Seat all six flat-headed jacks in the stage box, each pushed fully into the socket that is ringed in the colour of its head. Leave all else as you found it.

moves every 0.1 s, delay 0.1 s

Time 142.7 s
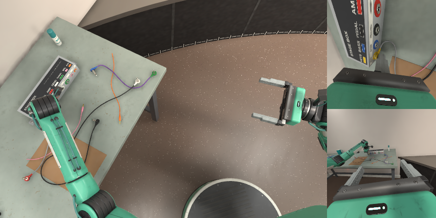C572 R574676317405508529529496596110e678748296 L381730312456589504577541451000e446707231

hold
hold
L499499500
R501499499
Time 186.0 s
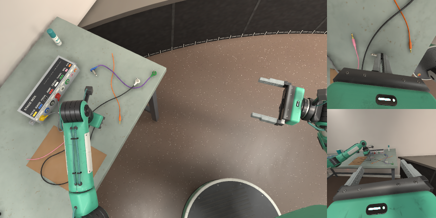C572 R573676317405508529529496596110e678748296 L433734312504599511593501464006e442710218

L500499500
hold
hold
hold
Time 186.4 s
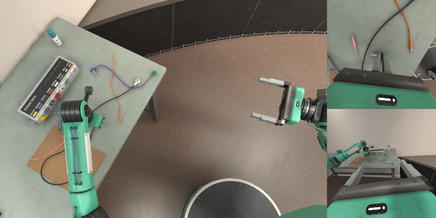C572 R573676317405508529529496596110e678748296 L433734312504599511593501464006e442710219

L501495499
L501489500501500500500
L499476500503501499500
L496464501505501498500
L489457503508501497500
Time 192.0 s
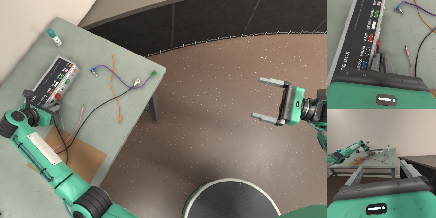C572 R573676317405508529529496596110e678748296 L390728327521581555590506457012e445699233

L503492493502497503487
L508496493503495506500
L513499494505493509500e490525460
L513504498505492510500
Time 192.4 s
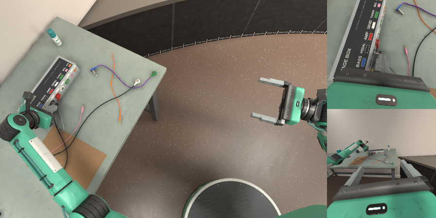C572 R573676317405508529529496596110e678748296 L391726325515580558591511461000e442705224

L509506502505493508500
L505507505505495506500
L502505504503496505500
L501502502502498503500
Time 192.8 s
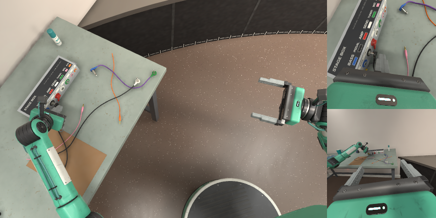C572 R573676317405508529529496596110e678748296 L395729326499577564592525471000e440712212

L502499500501499501500
hold
hold
L501499500
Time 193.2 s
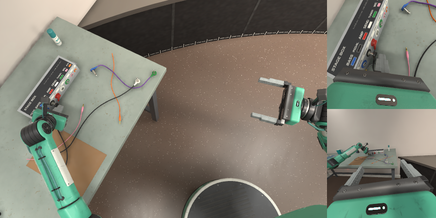C572 R573676317405508529529496596110e678748296 L395730326495576565592528474000e440713211

L500499501
L499499502
L498499502
L497499502
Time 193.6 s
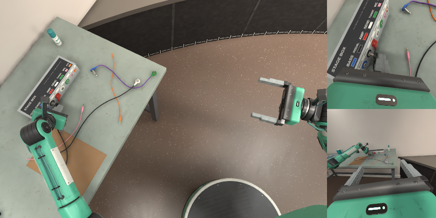C572 R573676317405508529529496596110e678748296 L395730327496576565592528474000e441713212

L496498502
L496498502
L495499502
L495499503
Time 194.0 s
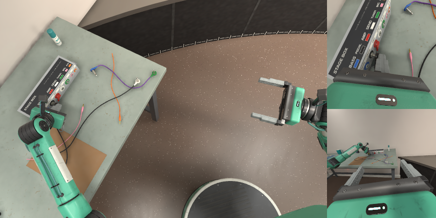C572 R573676317405508529529496596110e678748296 L393730328496576565592527474000e441712214

L494499503
L493499504
L492499504
L492499504
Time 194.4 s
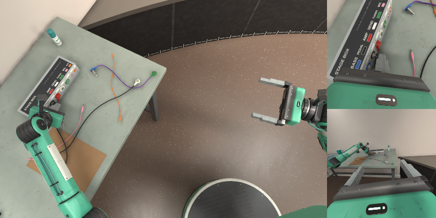C572 R573676317405508529529496596110e678748296 L392730328497576565592527473000e442712216

L493499504
L494499504
L494499503
L494499503
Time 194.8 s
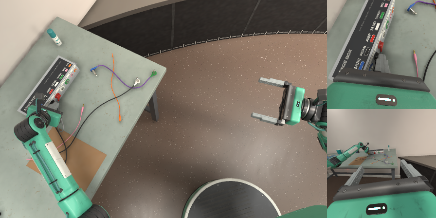C572 R573676317405508529529496596110e678748296 L390730329497576564593527473000e442711219

hold
hold
L498499501
L502498499
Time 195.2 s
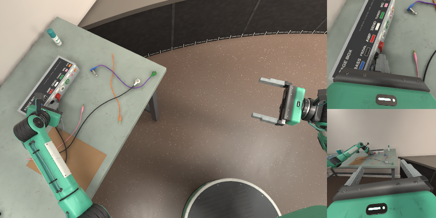C572 R573676317405508529529496596110e678748296 L390730329497577564592526473000e442710219

L512492498500499502500
L523485497497500501521
L533474499494501501500
L539468503491502501500
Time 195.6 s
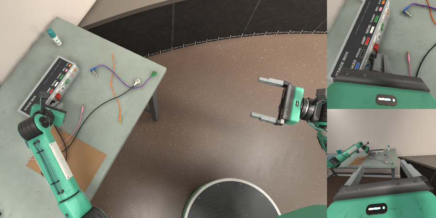C572 R573676317405508529529496596110e678748296 L396727329496578562592527472017e441711216

L544469508490502500500
L547472511490502500500e505485524
L549477513490502500500
L550481513490502500500
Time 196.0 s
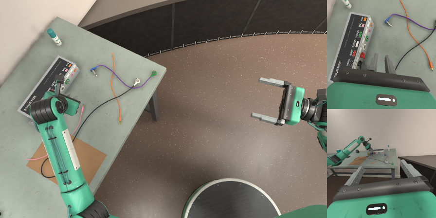C572 R573676317405508529529496596110e678748296 L414715333497586551591523466021e442706222

L553486515490502499500
L553489516490502500500
L554492516490502500500
L554496516490502500500e519491532
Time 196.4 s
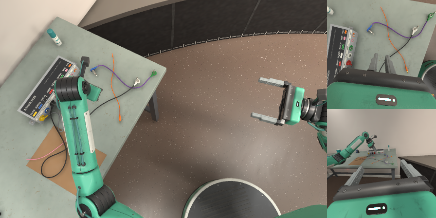C572 R573676317405508529529496596110e678748296 L436710339498593538590518461021e447702235

L553500516490502499500
L552503516490502499500
L553508516489503499500
L552512515489503500500
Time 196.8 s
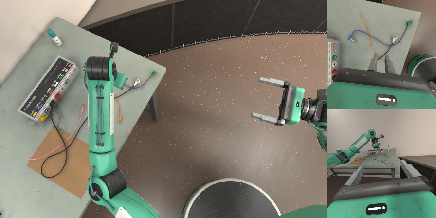C572 R573676317405508529529496596110e678748296 L458710347500597524589511456021e456699249

L548517514489502500500
L542520512489502499500
L531518509491502499500
L519513505494502500500
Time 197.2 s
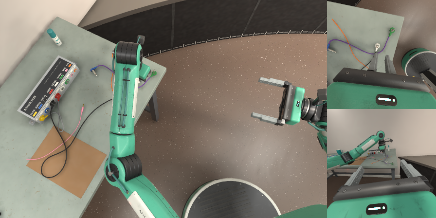C572 R573676317405508529529496596110e678748296 L477718353502600507588502452021e468699262

L508506501497501500500
hold
hold
hold
hold
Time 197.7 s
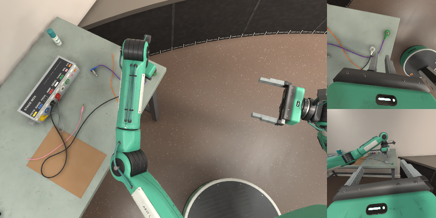C572 R573676317405508529529496596110e678748296 L480721354502600503587500451021e472699265

hold
L499500499
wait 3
L500504499499500500500
L499509499498499501500e502499501
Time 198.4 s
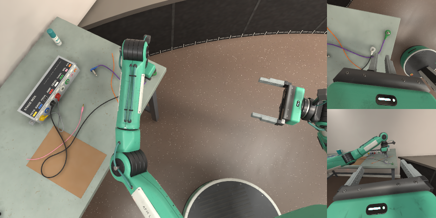C572 R573676317405508529529496596110e678748296 L480721354502600503587500451021e472699265

L497516500498499501500
L496519501498499501500
L494517502
L492509503
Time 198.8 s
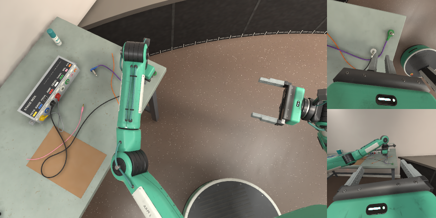C572 R573676317405508529529496596110e678748296 L478729355500600500588499452021e473700266

L490502504
L490499504
L490500505
L489502505
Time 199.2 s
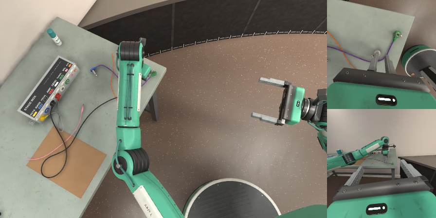C572 R573676317405508529529496596110e678748296 L474730357500600500588499452021e474700267

L490504504
L491505503
L494505502
L497504501
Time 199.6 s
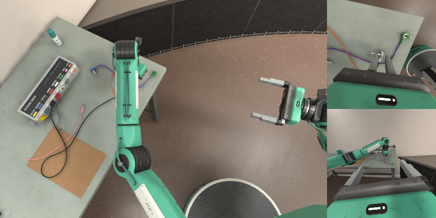C572 R573676317405508529529496596110e678748296 L469732359500600500588499452021e475698268

hold
L500500499
L500499498500500500479
hold
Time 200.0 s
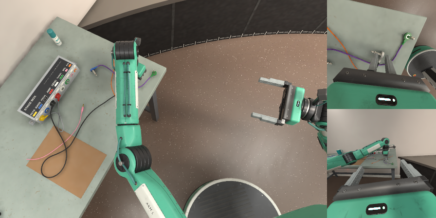C572 R573676317405508529529496596110e678748296 L469733359500600500588500452021e476698268

hold
hold
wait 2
L500494499501500500500
L499487499502500500500
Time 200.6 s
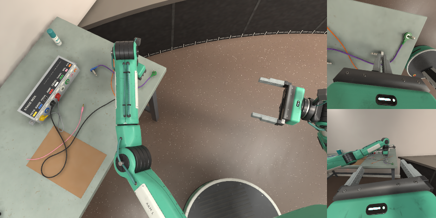C572 R573676317405508529529496596110e678748296 L469733359500600500588499452006e476698268

L496475497504500499500
L491465495506499498500
L482459492509499497500
L474459490511499496500e476488482
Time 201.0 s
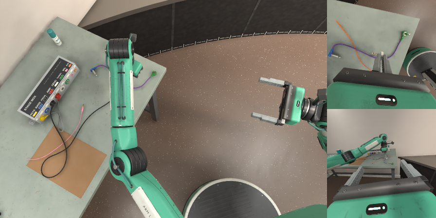C572 R573676317405508529529496596110e678748296 L466722358502600507588501453006e472696266

L464465487512499496500e473492477
L458473484512499496500
L454483483511500496500
L452489483510500496500
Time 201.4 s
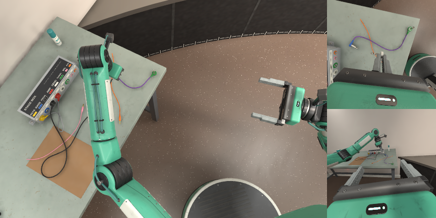C572 R573676317405508529529496596110e678748296 L450709352507597524589504454006e461693257

L451496483510499496500
L451502483511499496500
L452509484511499497500
L453514485511499497500e486509479
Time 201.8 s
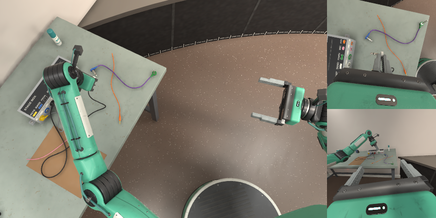C572 R573676317405508529529496596110e678748296 L430708346513591538589506456006e453695246

L456522487511499497500e488511480
L460527489511499497500
L467533492511499497500
L474535496510499497500
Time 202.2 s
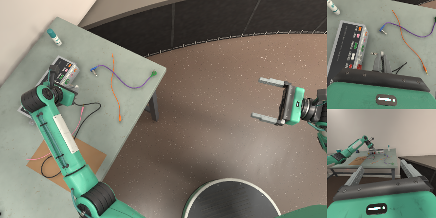C572 R573676317405508529529496596110e678748296 L411719341517584552590508458006e447701236

L483529498508500497500
L491518499505500498500
L498508499
hold
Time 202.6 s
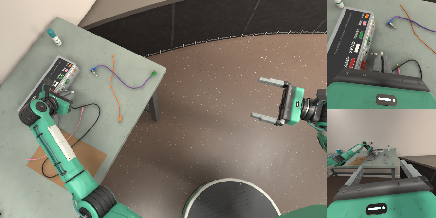C572 R573676317405508529529496596110e678748296 L404730340520577560591509459006e447707233

hold
L501498499
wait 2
L502498499
L503498499
hold
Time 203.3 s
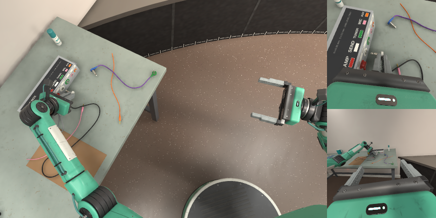C572 R573676317405508529529496596110e678748296 L405730340520577560591509459006e447707233

hold
hold
L501497500501500500508
L499497501
L498497501500499501500
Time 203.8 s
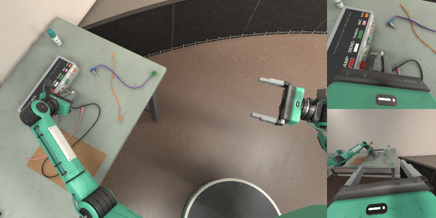C572 R573676317405508529529496596110e678748296 L405730340520577561591509459006e447708233

L497497502500499501500
L497498502
L496498502
L497498501
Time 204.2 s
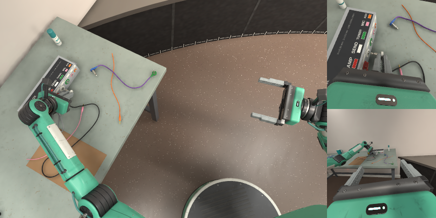C572 R573676317405508529529496596110e678748296 L403730341519577561591510460006e448706235

L498498501
L499498500
L499497499
L499496498
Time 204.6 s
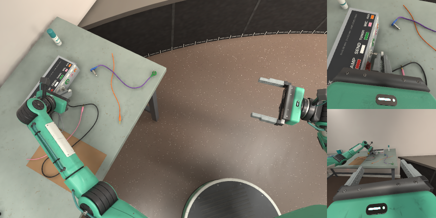C572 R573676317405508529529496596110e678748296 L401729342519577561591510460006e448704237

L499495498
L499495499
L498497500
L497497502501499501508
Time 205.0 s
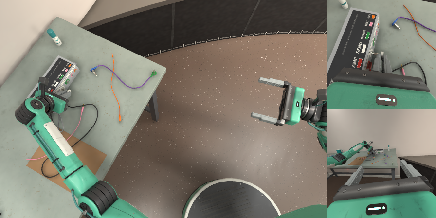C572 R573676317405508529529496596110e678748296 L400729342519577560591509459007e448703237

L497498502
L497498502
L497498502
L497498502
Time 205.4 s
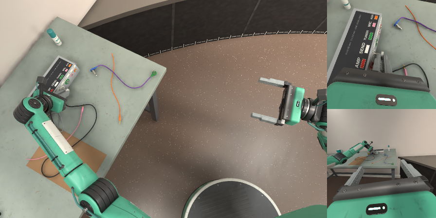C572 R573676317405508529529496596110e678748296 L399729342519577561591509460007e449701239

hold
L501499500501500501510
L502499499501500501506
L502499499
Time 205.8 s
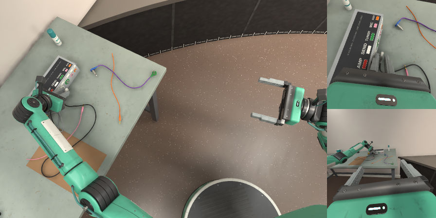C572 R573676317405508529529496596110e678748296 L398728343518577561591510460014e450699241

L502499499500500500500
hold
hold
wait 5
L502498498
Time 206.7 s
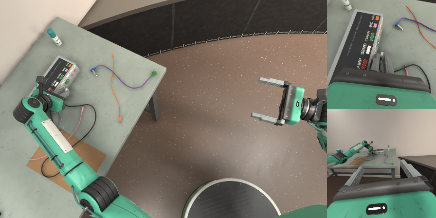C572 R573676317405508529529496596110e678748296 L398729343518577561591510460013e450700240

hold
hold
hold
L501497498
L501495496
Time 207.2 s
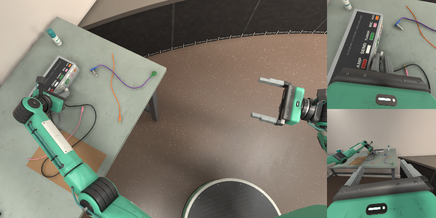C572 R573676317405508529529496596110e678748296 L398729343518577561591510460013e449700240

L501492494501499501500
L504491494501497503487
L509494494502495505500
L515498496504494507500
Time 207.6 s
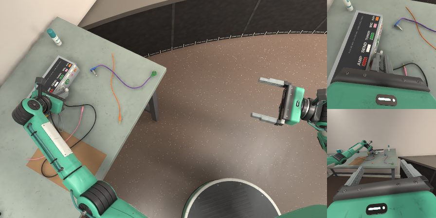C572 R573676317405508529529496596110e678748296 L398726341516577562592512462002e448703236

L513503499505493508500
L509506503504494507500e497514483
L505506505503495505500
L503504504503497503500
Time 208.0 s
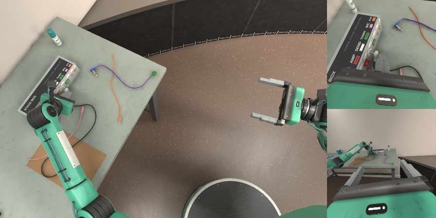C572 R573676317405508529529496596110e678748296 L403728341502574567593524471000e445712225

L502502502502498502500
hold
L501498500500500500500
hold
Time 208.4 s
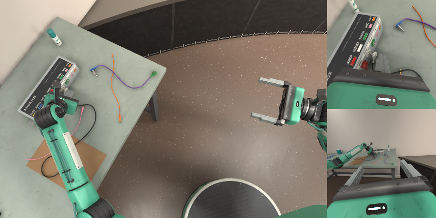C572 R573676317405508529529496596110e678748296 L404730342497573569593528475000e445714223

hold
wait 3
L501498500
hold
hold
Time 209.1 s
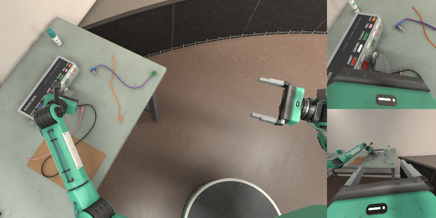C572 R573676317405508529529496596110e678748296 L404729342497573569593527475000e445714224

L501499499
hold
L500499500
L499499500
L498499501
L497499501
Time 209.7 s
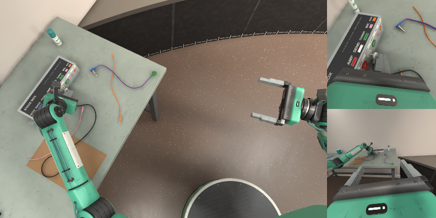C572 R573676317405508529529496596110e678748296 L403730343497573569593527475000e445714224

L496499502
L496499502
L496498502
L495498503
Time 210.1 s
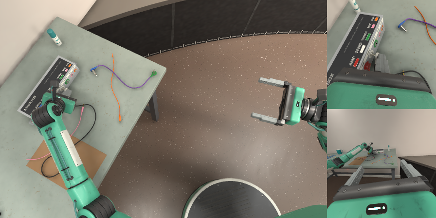C572 R573676317405508529529496596110e678748296 L401730344498573568593527475000e446712227

L494498503
L494498504
L493498504
L493498504
